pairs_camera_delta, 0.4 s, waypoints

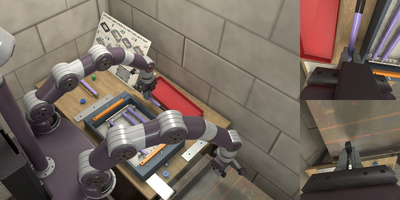R 290 295 1227, -1 66 75, -72 52 -47, 14. L -13 -23 1576, 1 66 75, -72 53 -45, 15. Base. Camera 1241, -1 -66 -75

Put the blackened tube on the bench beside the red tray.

R: position x=-1 y=-1 z=-1 rotation rx=-0.6 ry=-0.7 rz=+0.6 grip=-6 | L: position x=+0 y=+12 z=+14 grip=-6 | base forward=+0 left=+0 turn_left=+0.0
